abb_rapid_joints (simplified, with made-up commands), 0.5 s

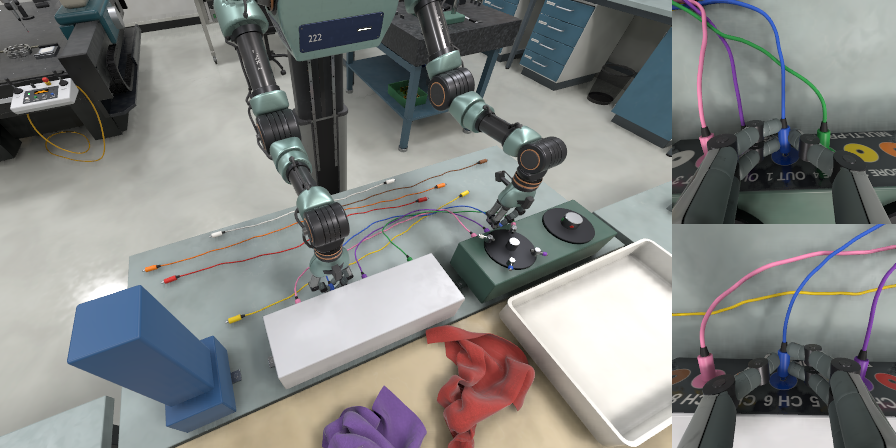R joints 32 -1 61 -1 -94 -94, 586 -227 910, 0 0 -100, -7 100 0, 6, tips 0 -13 145, 12 11 146, -12 11 146. L joints 33 5 59 5 -93 -99, 589 284 910, 0 0 -100, 11 99 -1, 6, tips 0 12 145, 12 -11 146, -12 -11 146. Torso joints 861. Base. Camera 934 -335 1571, -61 22 -76, 38 93 -3
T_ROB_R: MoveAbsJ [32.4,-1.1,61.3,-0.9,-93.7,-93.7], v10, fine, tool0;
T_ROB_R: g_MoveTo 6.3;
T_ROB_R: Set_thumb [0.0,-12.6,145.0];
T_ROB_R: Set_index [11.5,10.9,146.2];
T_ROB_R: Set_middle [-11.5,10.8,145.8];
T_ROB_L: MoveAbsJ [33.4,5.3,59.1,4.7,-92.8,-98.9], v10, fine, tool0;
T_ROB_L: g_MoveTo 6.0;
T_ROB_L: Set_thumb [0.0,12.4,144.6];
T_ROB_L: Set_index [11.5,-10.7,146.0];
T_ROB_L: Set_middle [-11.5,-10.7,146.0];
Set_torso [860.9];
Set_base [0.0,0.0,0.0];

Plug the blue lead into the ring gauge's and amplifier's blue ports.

T_ROB_R: MoveAbsJ [37.8,-1.0,52.3,-0.7,-90.0,-93.6], v80, fine, tool0;
T_ROB_R: g_MoveTo 0.0;
T_ROB_R: Set_thumb [0.0,13.5,130.0];
T_ROB_R: Set_index [11.5,-11.5,134.7];
T_ROB_R: Set_middle [-11.5,-8.7,136.3];
T_ROB_L: MoveAbsJ [38.7,4.9,50.3,4.1,-89.3,-99.3], v80, fine, tool0;
T_ROB_L: g_MoveTo 0.0;
T_ROB_L: Set_thumb [0.0,-13.1,130.2];
T_ROB_L: Set_index [11.5,9.8,135.5];
T_ROB_L: Set_middle [-11.5,10.0,135.5];
Set_base [-0.5,0.0,0.0];
